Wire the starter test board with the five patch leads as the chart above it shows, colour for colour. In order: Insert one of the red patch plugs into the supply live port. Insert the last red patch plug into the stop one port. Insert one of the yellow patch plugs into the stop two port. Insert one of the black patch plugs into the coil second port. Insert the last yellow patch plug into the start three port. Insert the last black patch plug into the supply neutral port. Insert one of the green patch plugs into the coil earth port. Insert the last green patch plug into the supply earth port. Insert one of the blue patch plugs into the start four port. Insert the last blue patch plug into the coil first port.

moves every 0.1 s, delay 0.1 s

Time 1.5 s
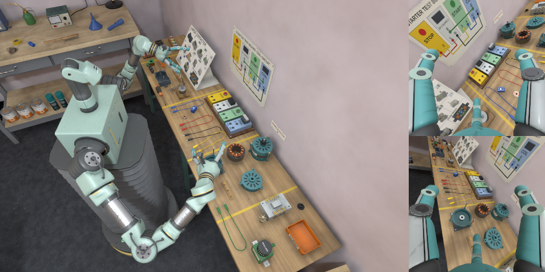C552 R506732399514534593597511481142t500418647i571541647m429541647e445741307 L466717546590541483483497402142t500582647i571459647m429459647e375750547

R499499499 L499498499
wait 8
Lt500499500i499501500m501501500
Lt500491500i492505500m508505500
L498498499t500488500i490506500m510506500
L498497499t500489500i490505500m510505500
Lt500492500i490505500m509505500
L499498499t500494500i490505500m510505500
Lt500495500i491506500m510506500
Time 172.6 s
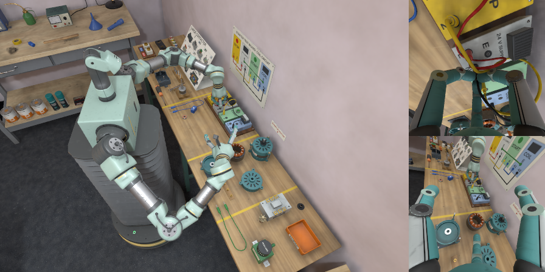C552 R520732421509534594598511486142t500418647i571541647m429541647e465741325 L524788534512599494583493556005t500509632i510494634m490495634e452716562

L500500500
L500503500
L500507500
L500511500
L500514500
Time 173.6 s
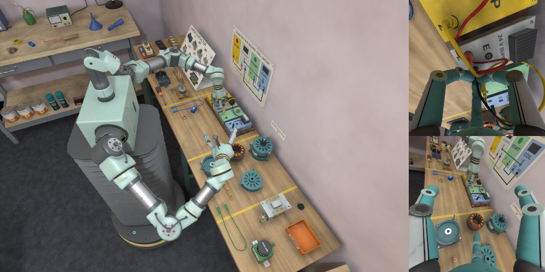C552 R520732420509534594598511486142t500418647i571541647m429541647e465741326 L524790534513599494583493556005t500508630i510493633m490494634e452718561

Lt500484488
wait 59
L499510499t500484489i474517474m526516473
L499506499t500490493i481513482m519512481
L499502499t500502499i495505493m505503492
L499499499t500511503i506498499m493496498
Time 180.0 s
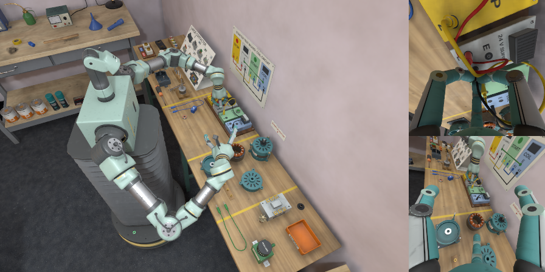C552 R520732420509534594598511486142t500418647i571541647m429541647e465741326 L524790534512599494583493556005t500509630i510493634m490494634e452718561

Lt500512504i508496500m491495500
L499495499t500511504i509496501m491495501
L498487500t500504501i505498501m496498501
L498477500
L497463499t500499500
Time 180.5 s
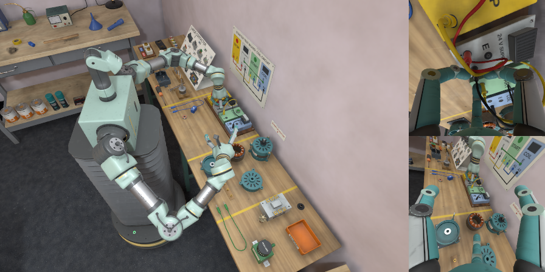C552 R521732421509534594598511486142t500418647i571541647m429541647e465741325 L524790534512599494583493556026t500522633i518490633m482490632e452717562

L495452498i499500500
L489441495
L483436492
L477441489
L474451489
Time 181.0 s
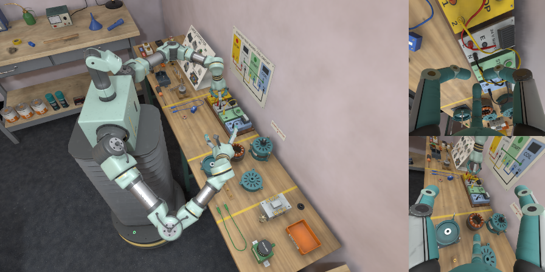C552 R521732421509534594598511486142t500418647i571541647m429541647e465741325 L522770533513599494583493556025t500521633i518490633m482490633e449708565

L476465490
L482476492
L489486495
hold
hold
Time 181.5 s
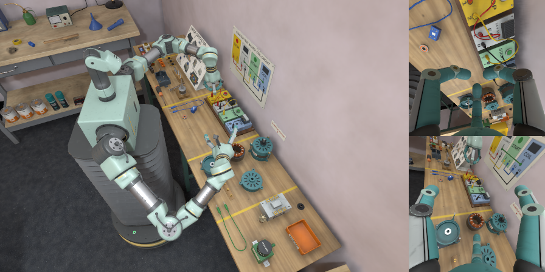C552 R520732421509534594598511486142t500418647i571541647m429541647e465741325 L513755529513599494583493556025t500521633i517490633m482490633e445701569

hold
hold
B502497494
B506492482
B511486468
B515480456
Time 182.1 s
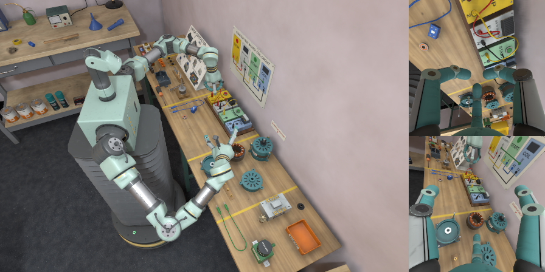C552 R520732418511535593598511484142t500418647i571541647m429541647e464741323 L515754527513599493584493554025t500521633i517490633m482490633e448701567

B519475445
B522470435
L498498498500500500500 B524467427
B526464422
L497498500 B527463418
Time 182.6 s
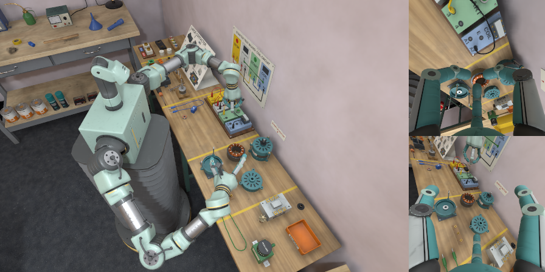C552 R526733380529534589593511465142t500418647i571541647m429541647e450741298 L541755487511599491593493537025t500521633i517490633m482490633e484701540

B527462417
B526462418
B525463422
B524466427
B521471435
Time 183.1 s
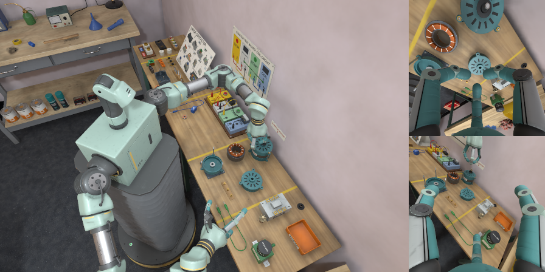C552 R518733326553534578580511441142t500418647i571541647m429541647e423741269 L563755424507599489599494509025t500521633i517490633m482490633e523701492

B518476445
B515481456
B511486468
B506492482
hold
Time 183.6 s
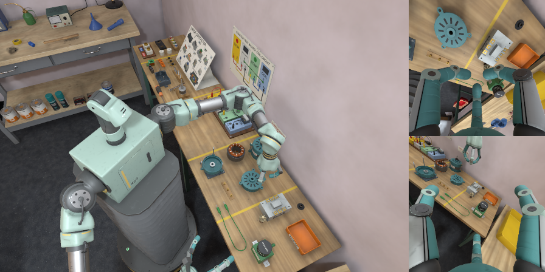C552 R504732293566534567568511427142t500418647i571541647m429541647e401741255 L567754382506599488599493491025t500521633i517490633m482490633e540701456

hold
hold
hold
hold
hold
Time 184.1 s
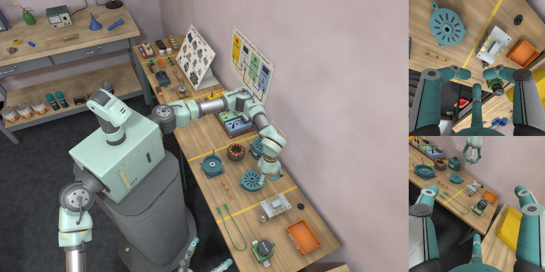C552 R504732293567534566567511426142t500418647i571541647m429541647e400741254 L567754380505599487599493490025t500521633i517490633m482490633e541701454

hold
hold
hold
hold
hold
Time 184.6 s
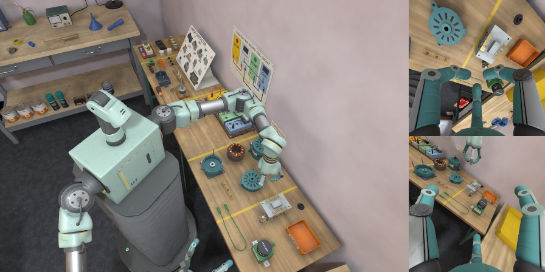C552 R504732292567534566567511426142t500418647i571541647m429541647e400741254 L567754380505599487599493490025t500521633i517490633m482490633e541701454

hold
L491504495503500501500
L482510490506500503500
L469519482512500505500
L459525476516500506500
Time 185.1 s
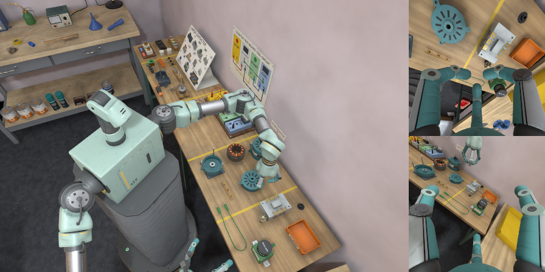C552 R504732292567534566567511426142t500418647i571541647m429541647e400741254 L564757378503600491599496489025t500521633i517490633m482490633e542701452

L449532470519501508500
L443537466522501509500
L439540464523501510500
L438540464524500510500
L438541465523500510500
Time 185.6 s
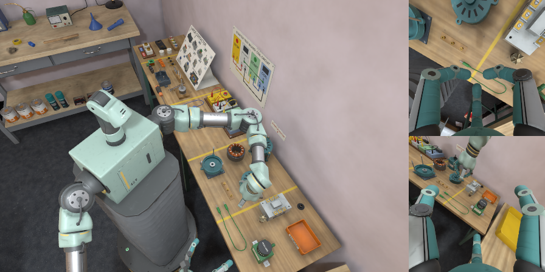C552 R504732292567534566567511426142t500418647i571541647m429541647e400741254 L542772365491597522599511490025t500521633i517490633m482490633e546706427

L440541468522500510500
L450542481518501508500
L463541496514501506500
L478535508508500504500
L488527512504500502500
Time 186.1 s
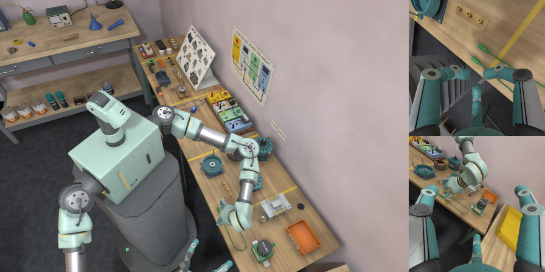C552 R504732291567534566567511426142t500418647i571541647m429541647e400741254 L520790357480585549596526494025t500521633i517490633m482490633e541718396

L495515510
hold
hold
hold
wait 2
L500498502
